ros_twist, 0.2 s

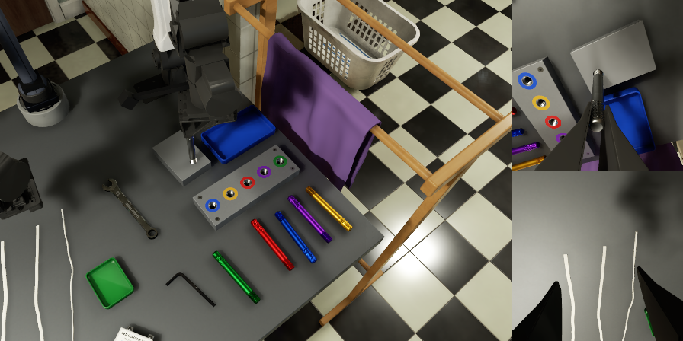R 266 -116 119, 0 -2 -100, 5 100 -2, 75. L 310 217 134, 2 0 -100, -90 44 -1, 14. Camera 789 43 799, -43 31 -85, 53 85 4

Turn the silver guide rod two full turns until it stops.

right_twist: {linear: {x: 0.000, y: 0.000, z: 0.000}, angular: {x: 0.00, y: 0.00, z: 0.00}}
right_gripper: {position: 0.075}
left_twist: {linear: {x: -0.003, y: 0.002, z: -0.001}, angular: {x: 0.00, y: 0.00, z: -1.30}}
left_gripper: {position: 0.012}
